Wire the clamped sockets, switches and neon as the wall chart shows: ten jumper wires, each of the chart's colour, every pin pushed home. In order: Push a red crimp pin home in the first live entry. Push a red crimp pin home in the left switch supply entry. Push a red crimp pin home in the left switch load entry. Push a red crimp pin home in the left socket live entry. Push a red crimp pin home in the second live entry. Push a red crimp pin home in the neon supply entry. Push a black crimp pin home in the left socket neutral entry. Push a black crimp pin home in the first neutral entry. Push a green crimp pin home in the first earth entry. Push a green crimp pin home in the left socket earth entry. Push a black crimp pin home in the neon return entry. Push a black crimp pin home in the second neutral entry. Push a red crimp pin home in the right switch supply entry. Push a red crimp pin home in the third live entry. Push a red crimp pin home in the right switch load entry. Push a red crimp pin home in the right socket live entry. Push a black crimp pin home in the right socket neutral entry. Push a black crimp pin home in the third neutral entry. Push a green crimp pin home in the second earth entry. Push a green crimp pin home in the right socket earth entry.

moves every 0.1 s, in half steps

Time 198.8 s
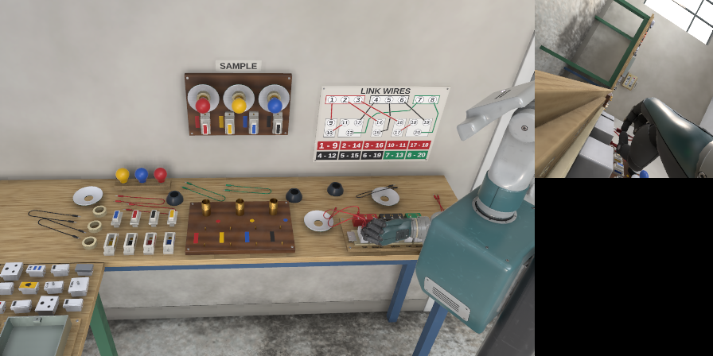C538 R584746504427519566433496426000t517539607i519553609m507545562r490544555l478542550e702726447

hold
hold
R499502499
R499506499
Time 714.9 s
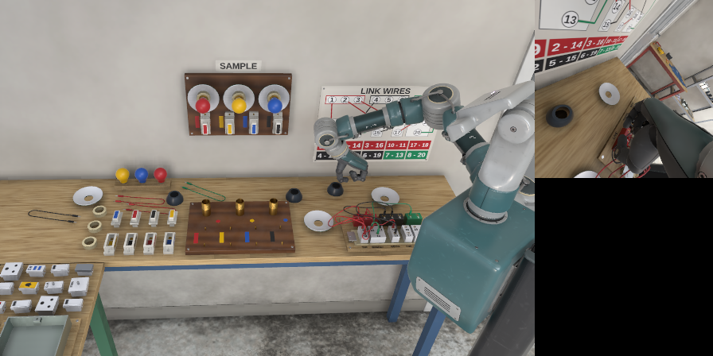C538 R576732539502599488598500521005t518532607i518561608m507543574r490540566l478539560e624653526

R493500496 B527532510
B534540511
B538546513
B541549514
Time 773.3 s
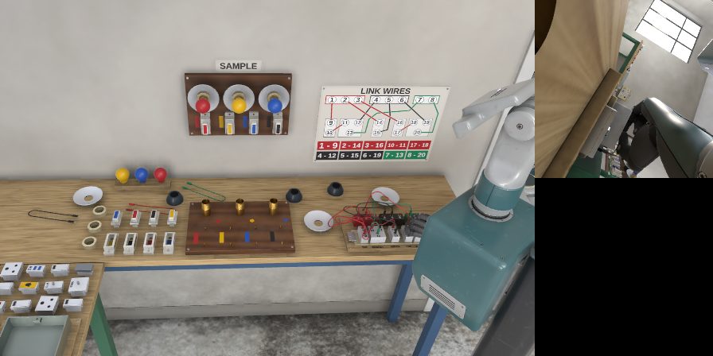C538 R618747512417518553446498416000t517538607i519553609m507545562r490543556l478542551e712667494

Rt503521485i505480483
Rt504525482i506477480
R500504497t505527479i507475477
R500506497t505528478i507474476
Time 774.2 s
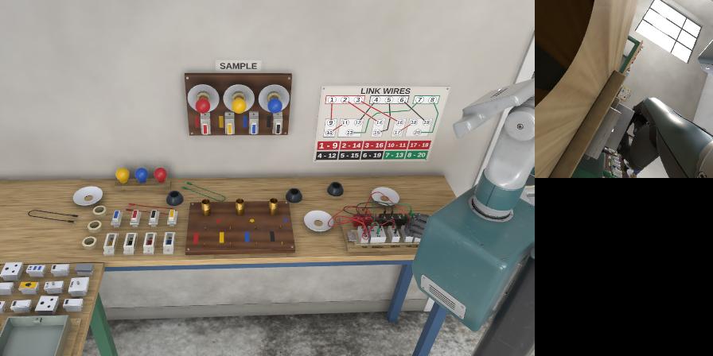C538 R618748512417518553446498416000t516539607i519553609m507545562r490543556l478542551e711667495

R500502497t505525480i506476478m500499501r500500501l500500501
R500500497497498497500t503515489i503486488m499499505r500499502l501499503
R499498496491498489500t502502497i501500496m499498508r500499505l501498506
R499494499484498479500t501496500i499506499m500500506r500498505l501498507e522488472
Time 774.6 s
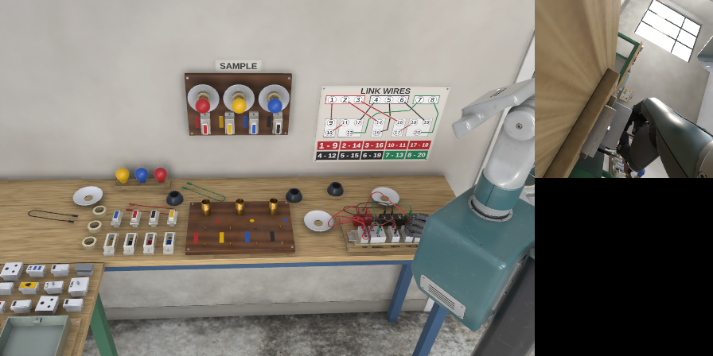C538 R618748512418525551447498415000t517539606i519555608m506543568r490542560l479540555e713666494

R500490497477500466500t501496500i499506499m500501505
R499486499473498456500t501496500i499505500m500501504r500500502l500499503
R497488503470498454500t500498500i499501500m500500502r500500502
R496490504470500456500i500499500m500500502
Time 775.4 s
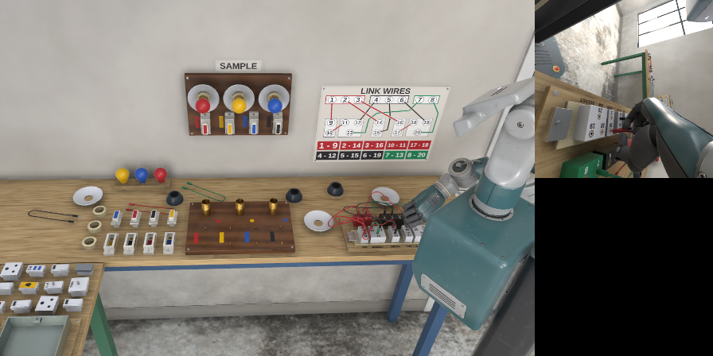C538 R618747512451584526448496415001t518536606i518559608m506544574r490541565l479539559e714660492

R496494501467498448500r500499501
R494496503464500445500e458538551
R496498504469500449500
R497498503474500458500
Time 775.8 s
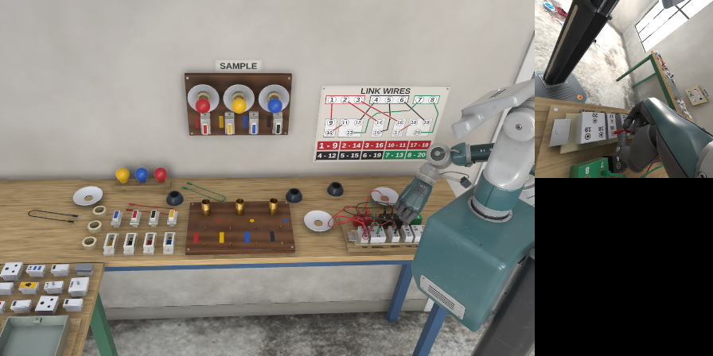C538 R619747512485599504447496415000t518536606i518559608m506543574r490540566l479539559e706667502

R499498499480500469500e468532527
R499498496486500480500e479540513
hold
R500500497
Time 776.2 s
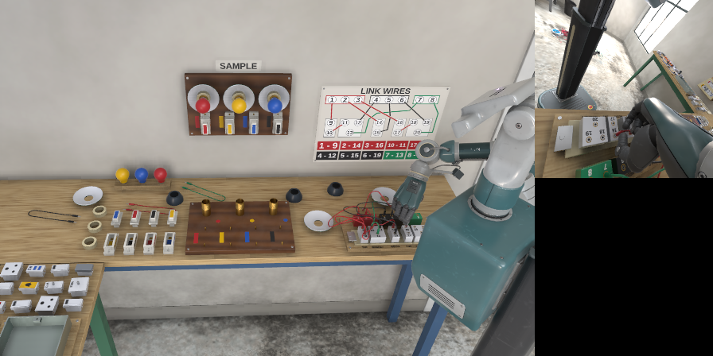C538 R619747511497600495447494416000t518536606i518559608m506543574r490540566l479539559e701673506

hold
hold
Rm500501501
hold
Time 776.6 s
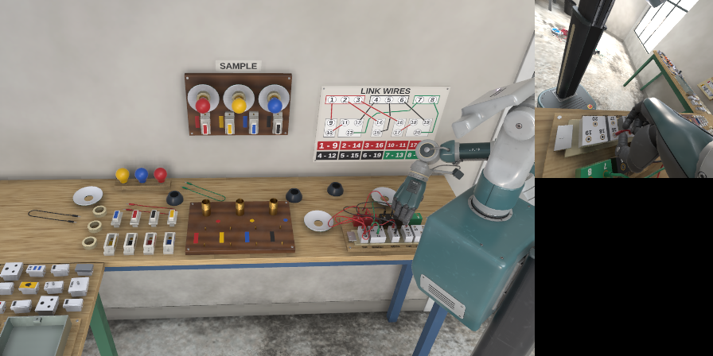C538 R619747512497600495447495416000t518536606i518559608m506544574r490540566l479539559e701673506

Rm499501501
hold
Rt500503500i501496500
R499502496t500504500i501495500
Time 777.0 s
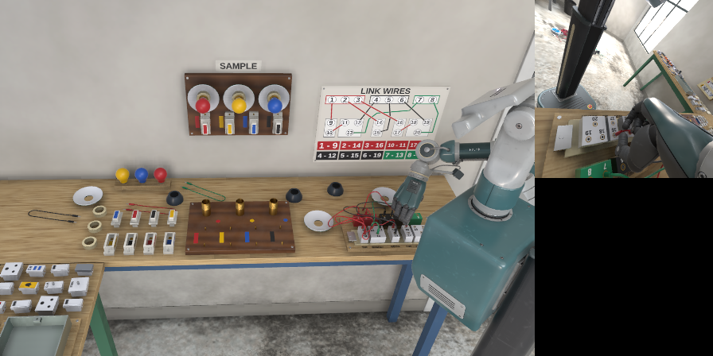C538 R619747512497600496447495416000t518537606i519557608m506544575r490540566l479539559e701673506

R500504494m501500500
R500504494t500503500i500495500
R500502497t500503500i500495500
Rt500503500
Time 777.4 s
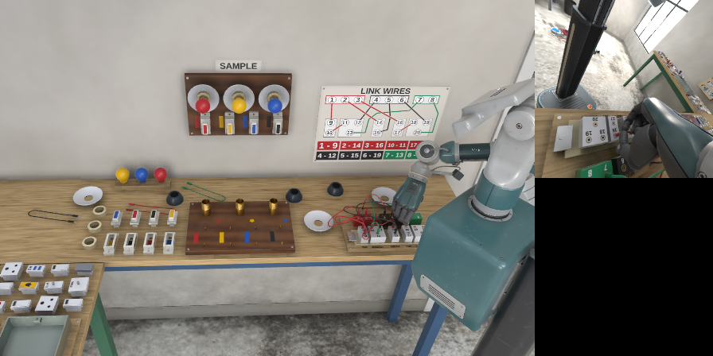C538 R619747511497600496447495416000t518539607i519553609m507544574r490540566l479539559e701674506

R500502497t500499500i500499500
R500506497t501509494i502491494m500500499r500500499l500500499
R500512497t503519487i505482486m500500497r500500497l500500498
R500520497t504527479i506475478l501500497
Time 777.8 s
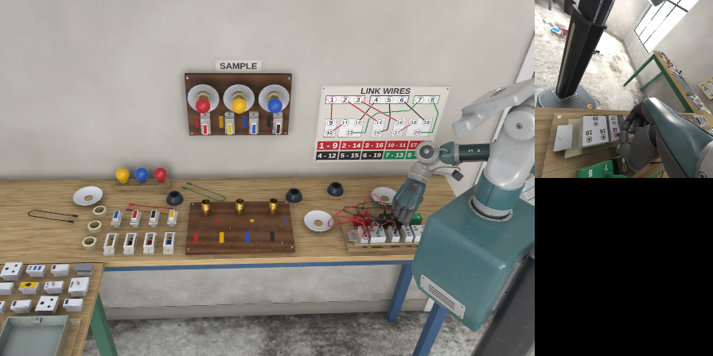C538 R619748511497600496447495416000t518540606i519552608m507544572r490540564l479539558e701674506

R500526497m500500497r500500497
R501534499i506476479m500500497r500500497l501501497
R501532499m500500497
Rt504525481m500500497r500500497l500500498
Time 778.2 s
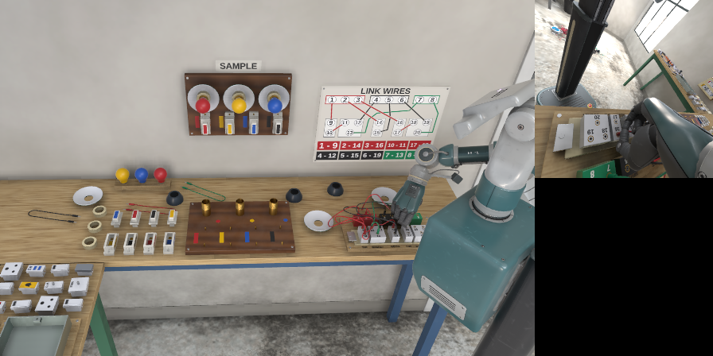C538 R619750511497600496447495416000t519542604i520552605m507544569r491540561l479540555e700675506

Rt504524483i506476483m500500497r500500497l500500498
Rm500500497l500500498
Rm500500497r499501498l500501498
Rm500500497
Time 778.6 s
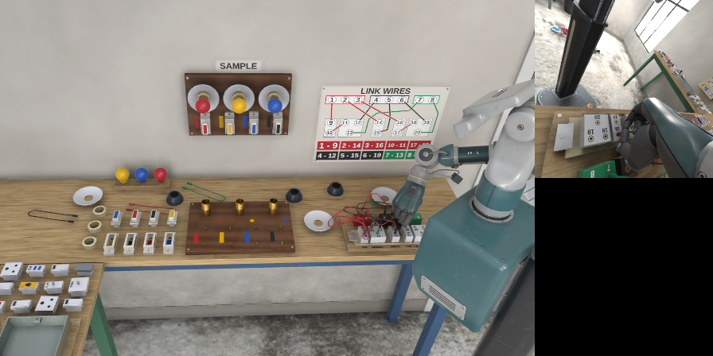C538 R619750511497600496447495416000t519542603i519552605m507544565r490540558l479540552e700675506

Rl500501499
Rm500501498r500501499l500501499
R501528499
R501530499r500501499l500501499
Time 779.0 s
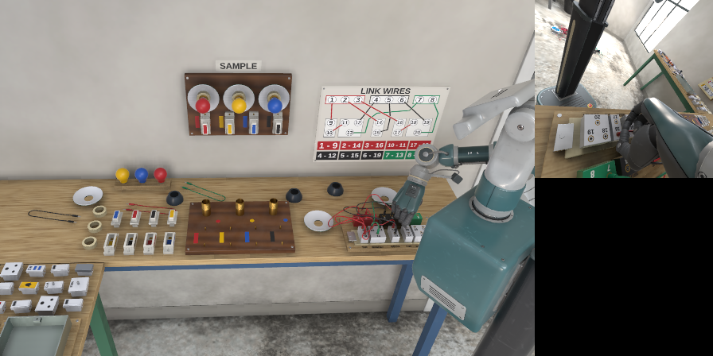C538 R619750511497600496447495416000t519542603i519552605m507545562r490541557l478541551e700675506

Rr500501499
Rr500502499
hold
hold
R501516499
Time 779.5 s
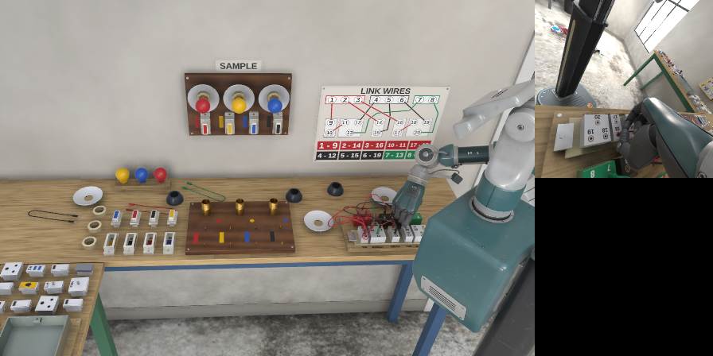C538 R619750511497600496447495416000t519542603i519552605m507545562r490543556l478542551e700675506

R501502499
R500496500
R500492500i506476481
Rt504525480
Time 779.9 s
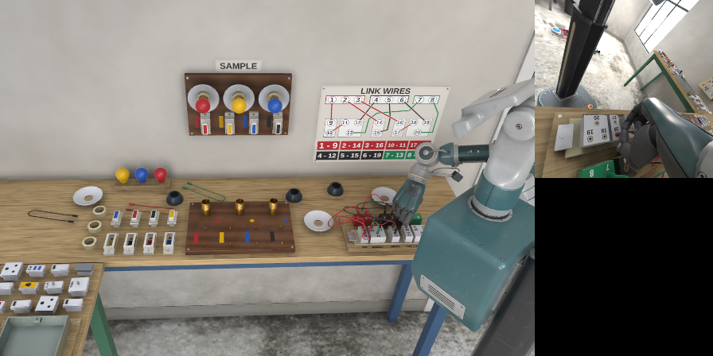C538 R619749511497600495447495416000t518541606i519552607m507545562r490543556l478542551e700674506

R500498497
Rt504524481i506477481
Rt503521485i505480485m500500499r499501499
Rt502518487i504482487l500501499
Rt502513491i503487491m500499502r500499501l500500501
Rt500501497i500499497m499498507r500499504l501497503
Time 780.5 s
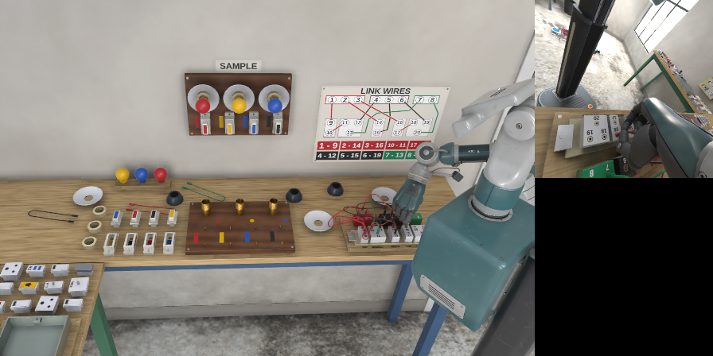C538 R619749511497600496447495416000t518541606i519552608m507545562r490544555l478543550e701674506

Rt500493500i499508500m499500508r500499507l502496507
Rt500492500i499509500m500499509r500498506l501498507
Rt500491501i499509501m500500506r500499504
Rt500496500i500504500m500499504r500500502l500500503
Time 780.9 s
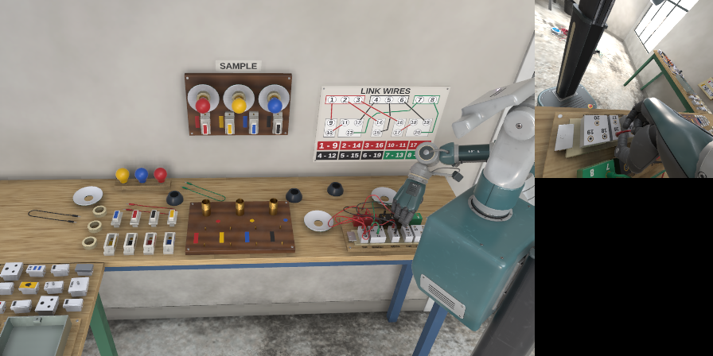C538 R619749511497600496447495416004t518533606i518561608m506543572r490541563l479539558e701674506

Rt500499500i500501500m500500502r500500502
R499496499t500501500i500499500m500500502
R496478499500496500500
R492458503501488501500r500499501
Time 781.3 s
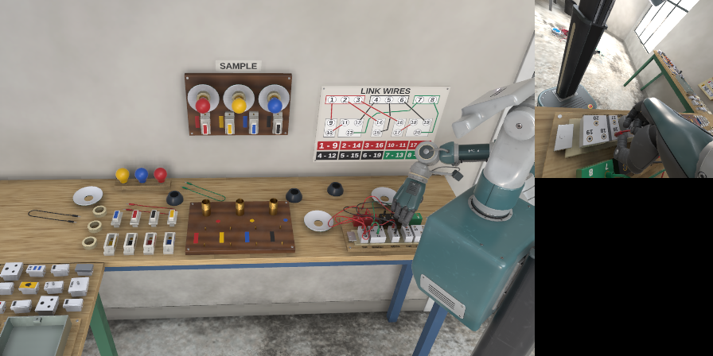C538 R619747511497600495448494415005t518532606i518562608m506543575r490541565l479539559e700674506

R480450511503474506500m500501500
R470456521503462508500m500500499r500499501
R462468530503452508500
R459480533501446510500
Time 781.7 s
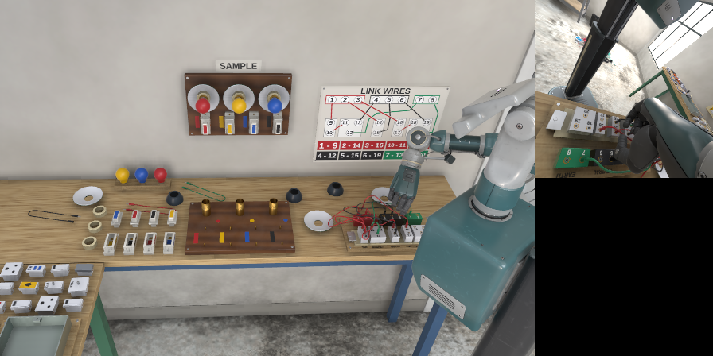C538 R613738516492600496471494404005t518533606i518561608m506543574r490540566l479539559e693678511

R458488534500444511500
R459492533499442513500
R459496533499442513500
R459500533497444511500
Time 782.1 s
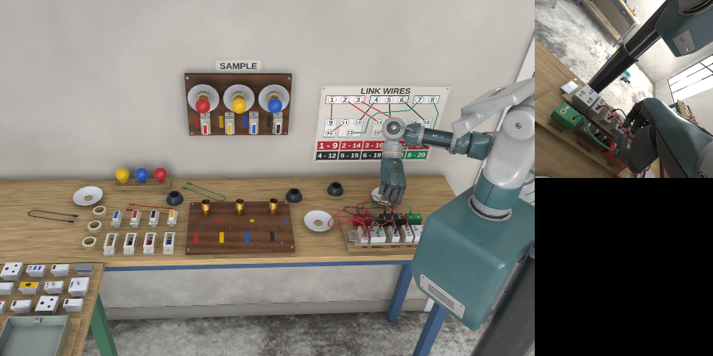C538 R605736523486599491508492401005t518533606i518561608m506543574r490540566l479539559e677685519

R458506534496444510500e413506529
R458514534496444510500e411486530
R458528534496444510500e408476528
R461540534494444509500e403478522
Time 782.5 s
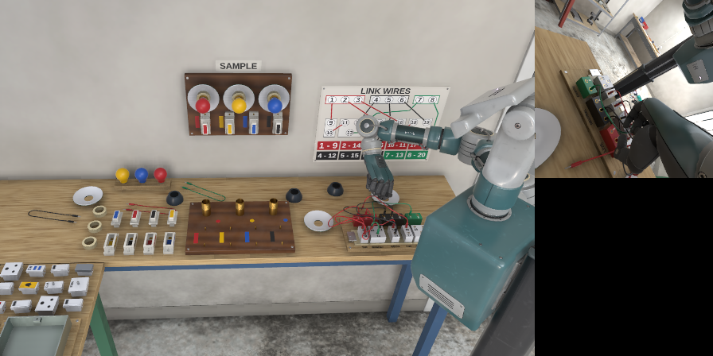C538 R595740531484597479552491415005t518533606i518561608m506543574r490540566l479539559e658683525

R465552530493450507500e407484512
R470556524494460506500e414492505
R482552516496474504500e435496500
R492540506499486501500e460498497
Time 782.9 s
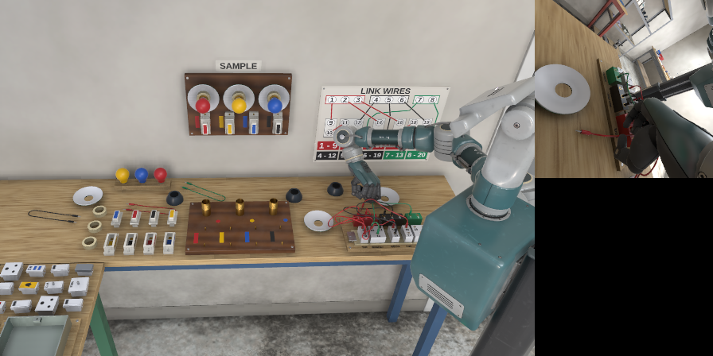C538 R589751536487595470575489435005t518533606i518561608m506543574r490540566l479539559e640681526

R497522500e480502497
Re490500499
hold
R500498497
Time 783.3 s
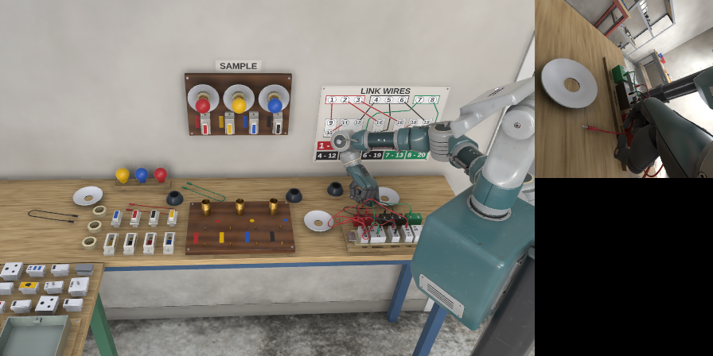C538 R589754537488595470576489436005t518533606i518561608m506543574r490540566l479539559e638681526

hold
hold
hold
R501502501507490496500t500498500i500502500e484492502
R504508507515480490500
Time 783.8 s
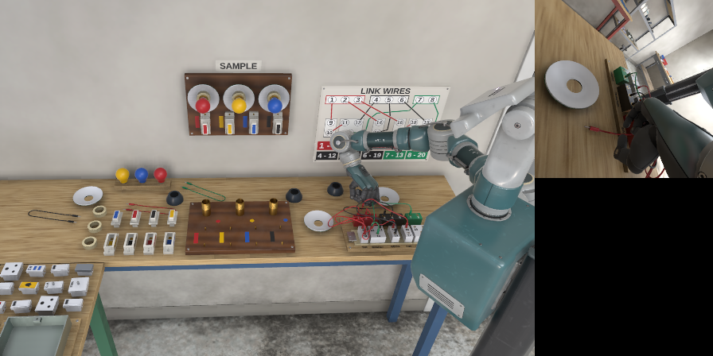C538 R590754538491596472579490440006t518532606i518562608m506543574r490540566l479539559e637680526

R506514514524470484500e466482500
R510520518530464481500
R511526520532460481500
R510530518532462484500
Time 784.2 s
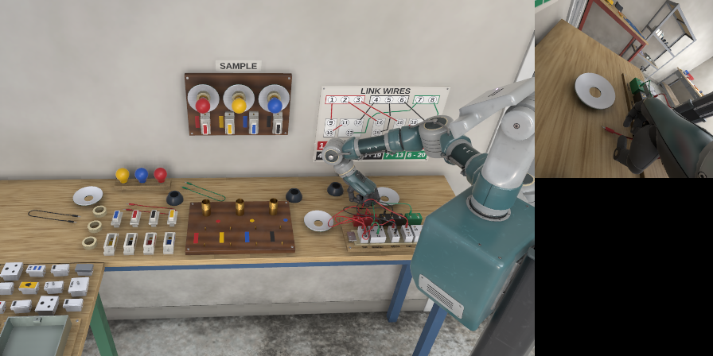C538 R592760543508599493591490460007t518531606i518563608m506543574r490540566l479539559e631677526

R509528514525470489500
R506526508518480493500
R503520503511488497500
R501514499
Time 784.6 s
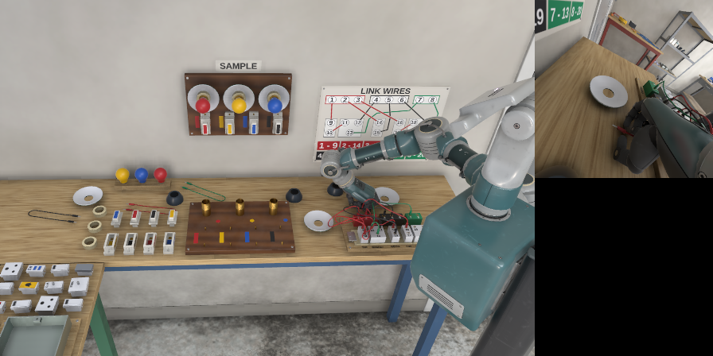C538 R593765545512599506595490472007t518531606i518563608m506543574r490540566l479539559e628678525

hold
R503504497
hold
Rt500499502
Rt500502502i500497500
R503500497t500504501i500495500
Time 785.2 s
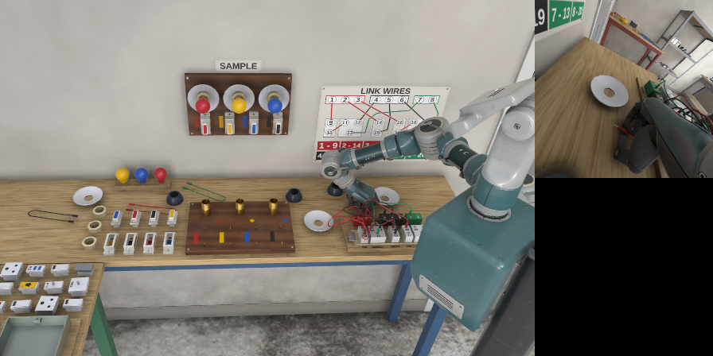C538 R593765546512599507596491472005t518532606i518562608m506543574r490540566l479539559e628678525

R503498497i500495500
Ri501495500
R501496496t500502501i501495500
Ri501495500
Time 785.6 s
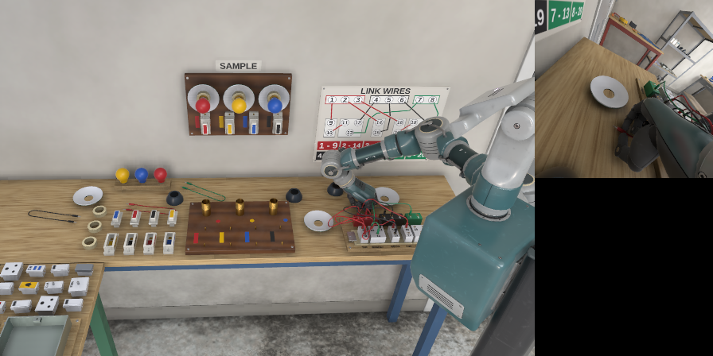C538 R593764545512599506595490472000t518536607i519556608m506543574r490540566l479539559e629678526

Rt500502500i500495499
Rt500503497i500495497
Rt502514490i503487490m500500498r500500498l500501498
Rt503522483i505480483m500500497r500500497l501500497
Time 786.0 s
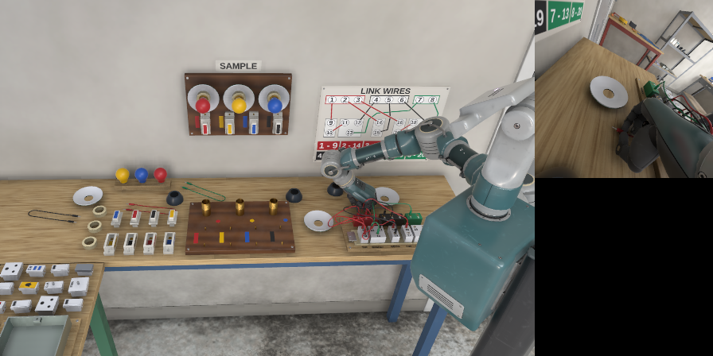C538 R593764545512599506595490472000t518538605i519553607m506543573r490540565l479539558e629678526

Rt504525481i506477480m500500497r500500497l501500497
R500496497t504525482i506477481m500500497r500500497l501501497
R500490497m500500497r500500497l501500497
R500480497t504526481i506476480m500500497r500500497l500500498
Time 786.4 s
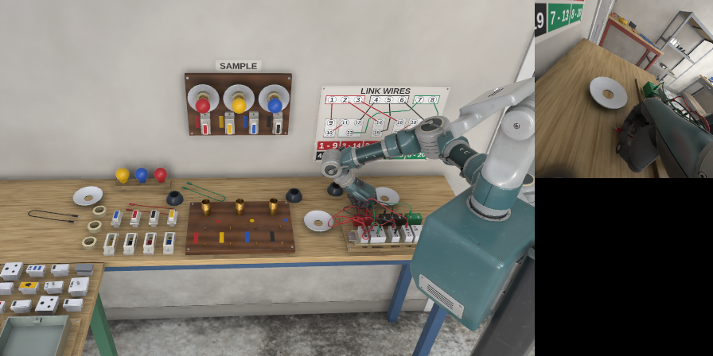C538 R593763545512599506595490472000t518538606i519552607m507543569r490540561l479539555e629678526

R500472497t504526480m500500497r500501497l500500498
R500470497
R500474497i506475479m500500497r500501498l500501498
R500484497
